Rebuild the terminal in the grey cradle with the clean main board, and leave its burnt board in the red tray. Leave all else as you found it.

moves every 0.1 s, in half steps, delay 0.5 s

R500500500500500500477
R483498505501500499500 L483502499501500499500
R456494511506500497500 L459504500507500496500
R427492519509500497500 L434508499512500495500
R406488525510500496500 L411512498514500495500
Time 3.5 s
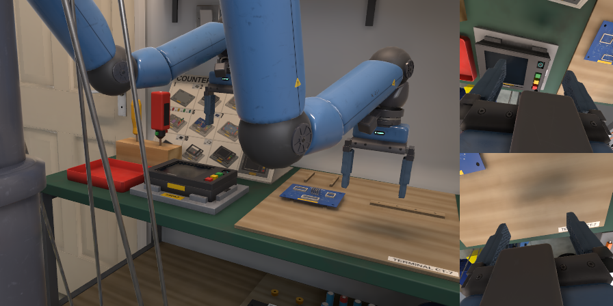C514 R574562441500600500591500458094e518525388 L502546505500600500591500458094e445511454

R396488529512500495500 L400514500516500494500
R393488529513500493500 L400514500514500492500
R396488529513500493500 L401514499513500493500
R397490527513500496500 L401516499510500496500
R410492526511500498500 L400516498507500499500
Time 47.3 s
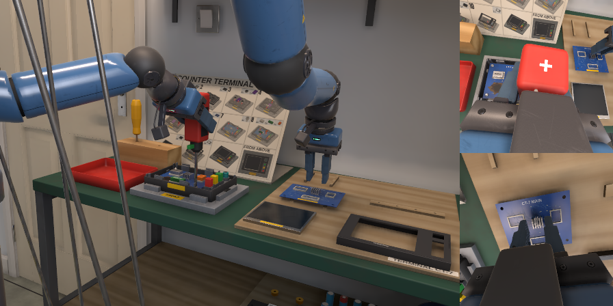C514 R558574491509598520591500458027e520502409 L488542483541557571586501449046e393518405

hold
hold
hold
hold
hold
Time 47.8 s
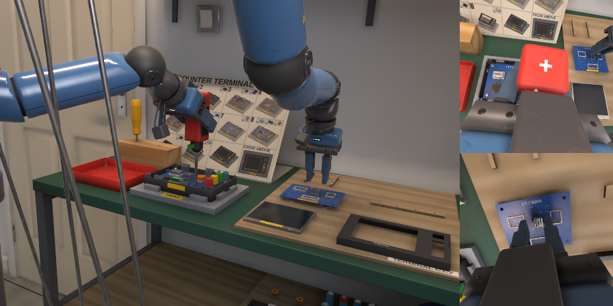C514 R558574492509598519591500458027e520503409 L488542483541558571586501449046e394518405

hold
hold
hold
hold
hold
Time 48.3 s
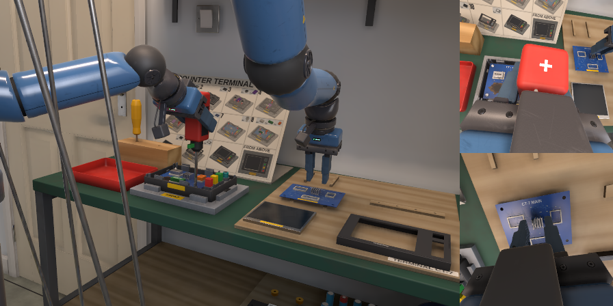C514 R558574492509598519591500458027e520503409 L488541483541558571586501449046e394518405

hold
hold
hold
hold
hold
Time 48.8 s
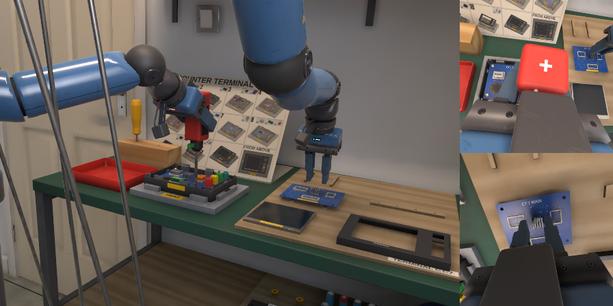C514 R558574492509598519591500458027e520503409 L488541483541558571586501449046e394518405

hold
L499506503
L496484504
L479472512
L459468521
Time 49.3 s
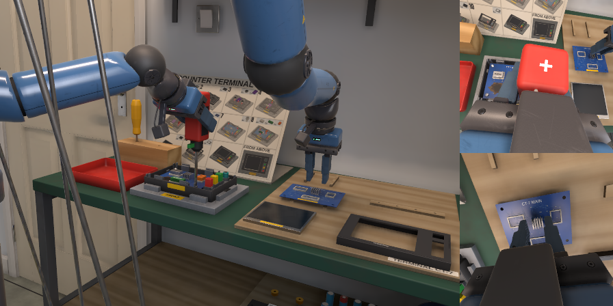C514 R558574492509598519591500458027e520503409 L488541483541558571586501449046e394518405

L432480529
L414490538
L415498540
L425502537
L449510528
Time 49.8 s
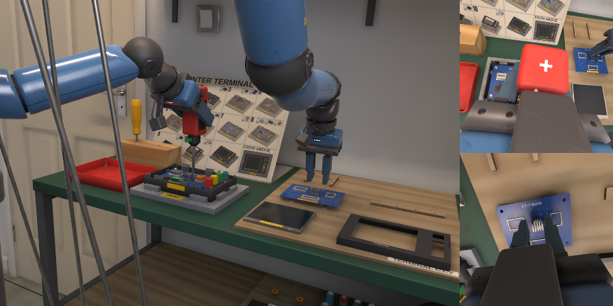C514 R558575492508598519591500458027e520503409 L485538486541559569586501449046e393518405

L471520514
L487520504
L496514500
L499512498
L499510498
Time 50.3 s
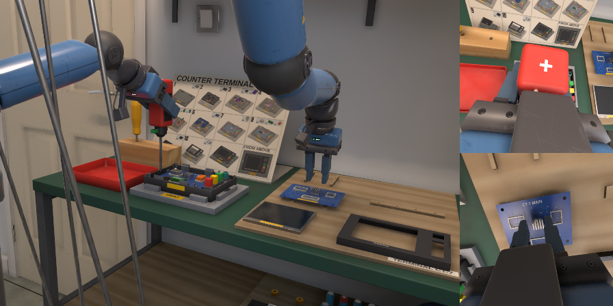C514 R558574492509598519591500458027e520503409 L464537495541559570586500449046e389517395

hold
hold
hold
hold
L500512500
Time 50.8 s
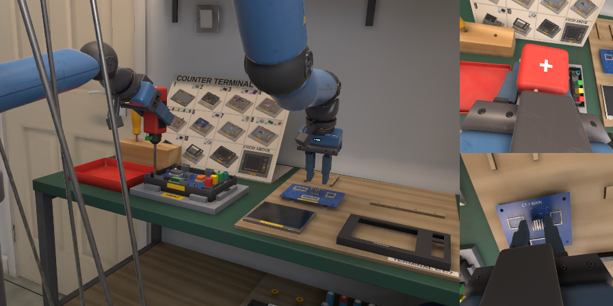C514 R558574492509598519591500458027e520503409 L462542497541559570586501449046e389516393

L499520498
L499522498
hold
hold
hold
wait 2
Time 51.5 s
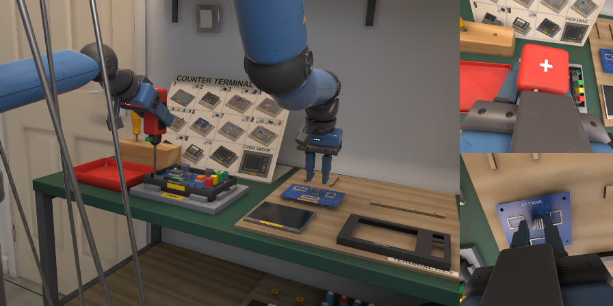C514 R558574492509598519591500458027e520502409 L462542496541558570586501449046e389516393

hold
L499524503
hold
hold
hold
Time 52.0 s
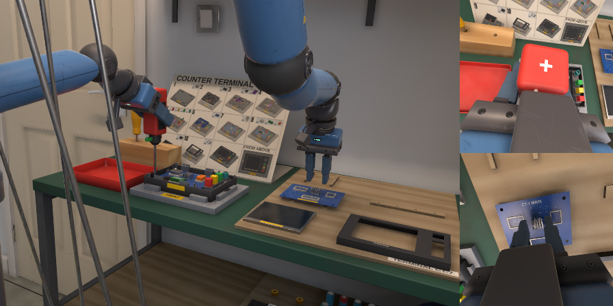C514 R558574492509598519591500458027e520502409 L462542496541558570586501449046e389516393

hold
hold
hold
hold
hold
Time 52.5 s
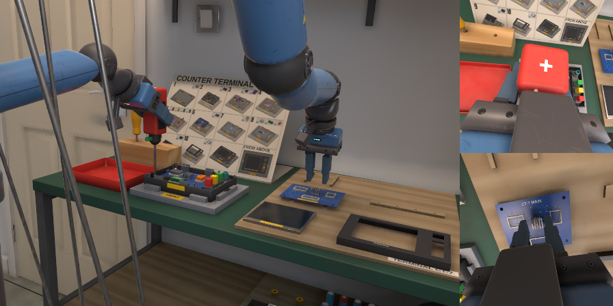C514 R558574492509598519591500458027e520503409 L462542496541558570586501449046e389516393

hold
hold
hold
hold
hold
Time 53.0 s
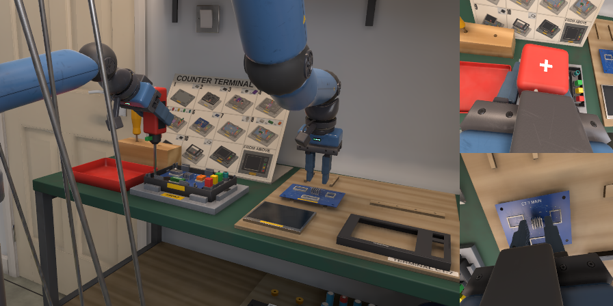C514 R558574491509598519591500458027e520503409 L462541496541558570586501449046e389516393

hold
hold
hold
hold
hold
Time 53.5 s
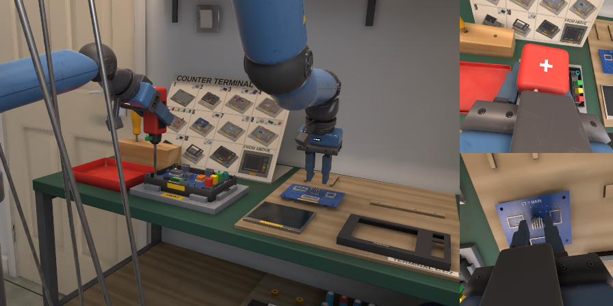C514 R558574492509598519591500458027e520503409 L462541496541558571586501449046e389516393

hold
L499502503
L498474505
L500440522
L500420540
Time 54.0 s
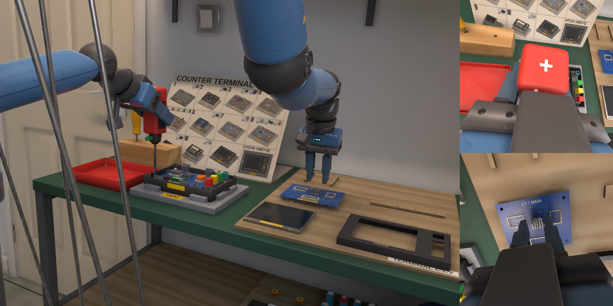C514 R558574492509598519591500458027e520503409 L462541496541558571586501449046e389516393

L498436568502496499500
L495462594502492499500
L494484608500490500500
L491494612500492500500
L486498612
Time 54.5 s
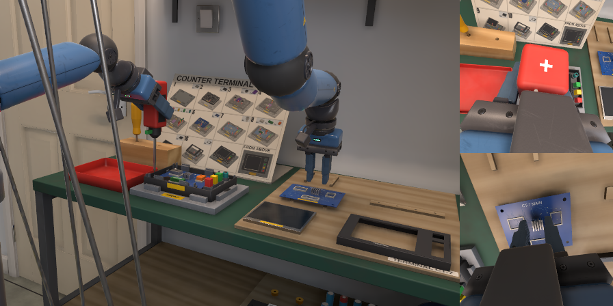C514 R558575492509598519591500458027e520503409 L462536499541559570586501449046e391517395

L482498607
L479500593
L478504578
L486514552
L491522527501498502500
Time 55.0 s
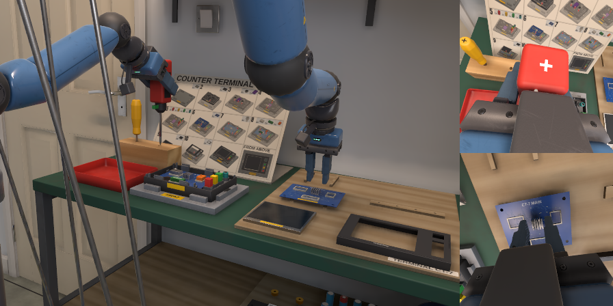C514 R558574492509598519591500458027e520503409 L460526524537559572589501454046e404519414

L496516511
hold
L501498497
hold
hold
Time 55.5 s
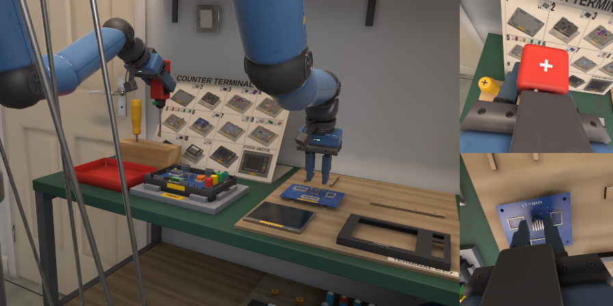C514 R558574492509598519591500458027e520503409 L456528548537559572589500454046e410516432

hold
L498510496
L500522496501500497500
L500530496
L499532498
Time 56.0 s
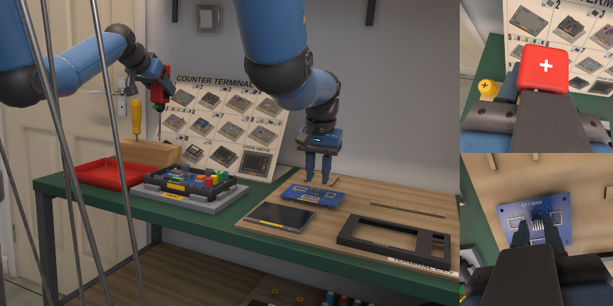C514 R558574492509598519591500458027e520503409 L455531549536559573589501455046e410516433

L499540498
L499550498
L499548498
L499536498
L499524498
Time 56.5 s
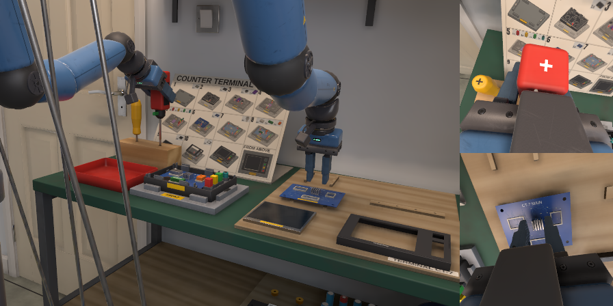C514 R558574492509598519591500458027e520503409 L455536549536558573589500455046e409516431

L499516498500500500524
L499508498
hold
hold
hold
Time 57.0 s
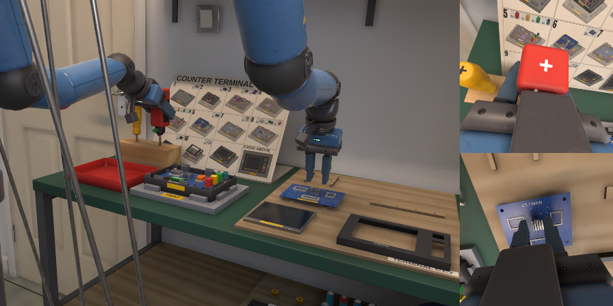C514 R558574492509598519591500458027e520503409 L455548549536558573589500455046e409516430

hold
hold
hold
L488496475
L476494447
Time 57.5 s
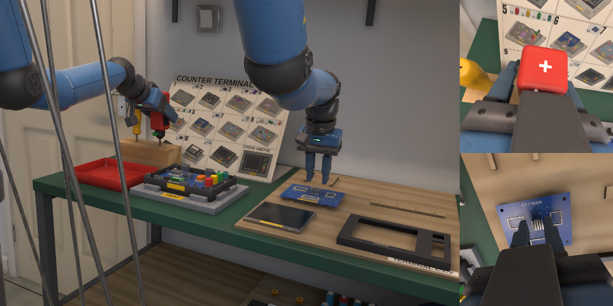C514 R558574492509598519591500458027e520503409 L455549549536558573589500455069e409516430

L472494427498500501500
L477494413495500503500
L496500402487500506500
L516508398479500511460
L531514415473500513460
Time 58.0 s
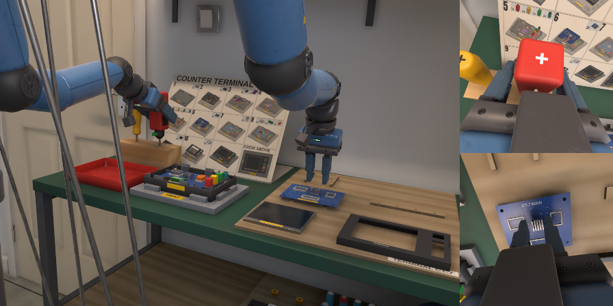C514 R558575492509598519591500458027e520503409 L453549545536558573589500455070e408517428

L539516436470500512460
L541516453467500514500
L538516463466502517500
L537514466464502518472
L540514464464500518500
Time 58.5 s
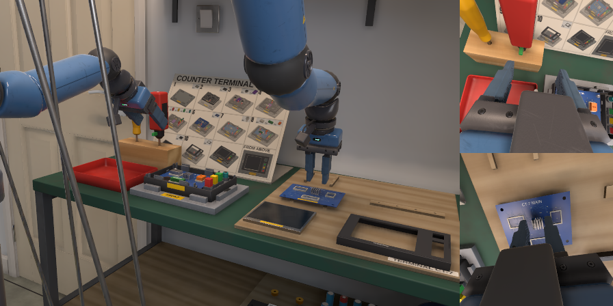C514 R558574492509598519591500458027e520503409 L452550520532569565589500455070e402519410

L541514466464500518500
L540514469464500518500
L535514471465500515500
L530514474465500515500
L523514479468500516500
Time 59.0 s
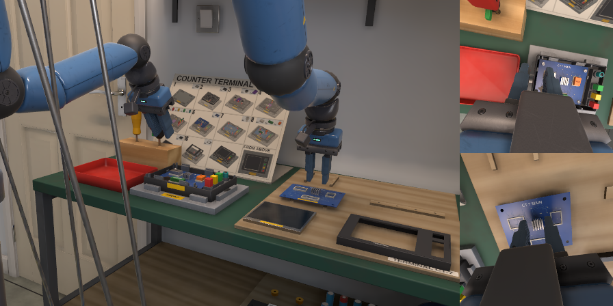C514 R558574492509598519591500458027e520503409 L462554508521589541589500455026e407518417

L520514481473500513500
L524524481484500508500
L529536481
L522544487
L513542491
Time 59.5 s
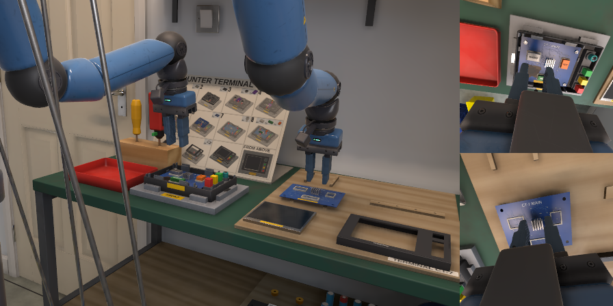C514 R558574492509598519591500458027e520503409 L472558500505599510590500455026e419515431

L505526497
hold
hold
hold
R499516498 L499518498
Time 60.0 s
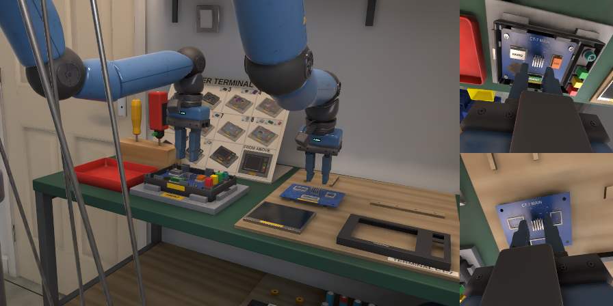C514 R558574492509598519591500458027e520503409 L478567496500600500590500455026e425512436

R499532498 L499534498
R499530498 L499532498
R500520500 L500522500
R500510500 L500512500
hold
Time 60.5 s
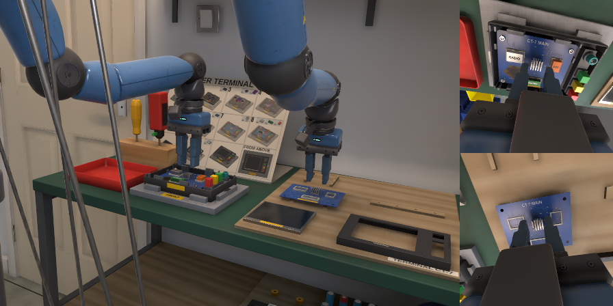C514 R558575492509598519591500458027e520503409 L478570496500600500590500455026e425512436

hold
R500500500500500500473 L500498500500500500473
hold
hold
hold
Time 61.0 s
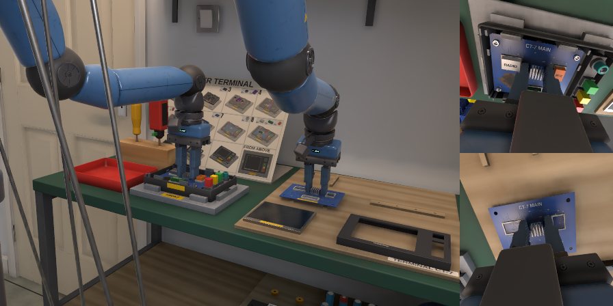C514 R558581492509598519591500458027e521501411 L478577496500600500590500455026e425512436

hold
hold
hold
hold
hold
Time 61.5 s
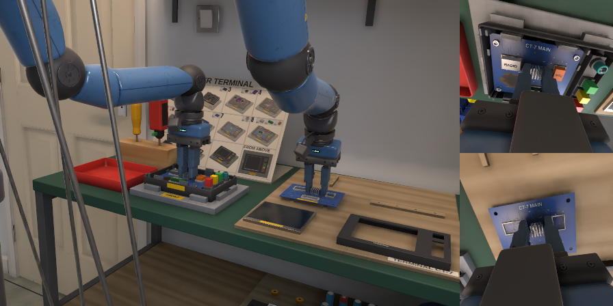C514 R558581492509598519591500458023e521501411 L478576496500600500590500455019e425512436

hold
R499498498
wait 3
R500494500 L500496500
R500490500 L500492500
R499490498 L500490500
R499492498 L499490498
R500494500
hold
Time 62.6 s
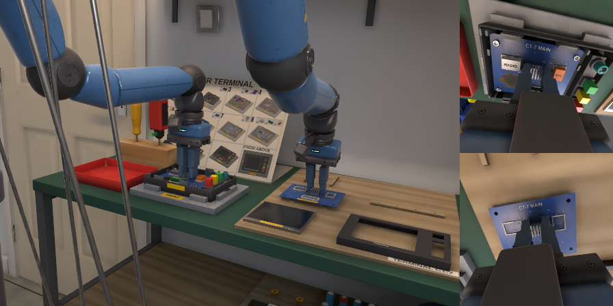C514 R558581492509598519591500458019e521502411 L478576496500600500590500455019e425512436

L500498500
hold
hold
hold
R499478498 L500480500
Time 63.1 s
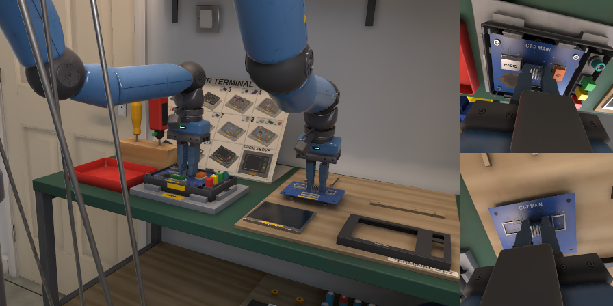C514 R558579492509598519591500458019e521502410 L478575496500600500590500455019e425512436

R496458497 L497460499
R488442499 L490448503
R473436500 L475450508
R448444504 L447464520
R424462504 L422482528500498500500
R411480506 L408494535
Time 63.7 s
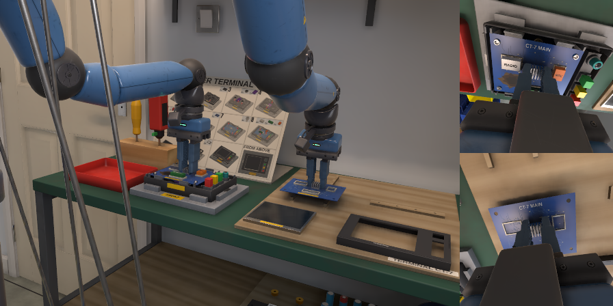C514 R558576492509598519591500458019e520502409 L478572496500600500590500455019e425512436

R408494508 L402500537
R408500508500502500500 L402502537
R409500505 L404504537
R411500504 L408508535501498502500
R409500505 L416512533
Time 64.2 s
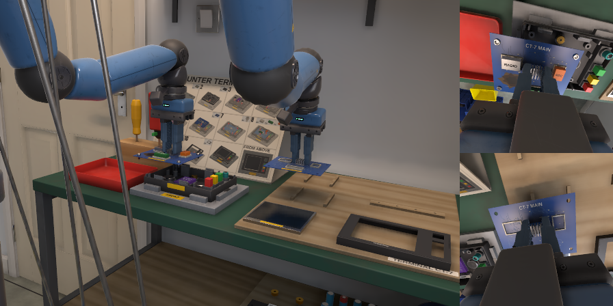C514 R545562492509598519591500457019e515506406 L465562501501600500590499456019e421513436

R407500506 L431524528
R408500508499502503500 L448532521
R410500507 L466540512500500500500
R409500505 L481540507
R411500506500500500500 L492526502
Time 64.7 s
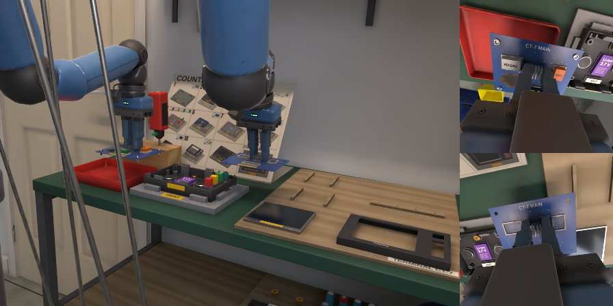C514 R519562494509598519590500457019e505508404 L439564511501600500590500457019e412514436

R418500505
R435506503
R452512502
R470520502 L502498499
R481526503
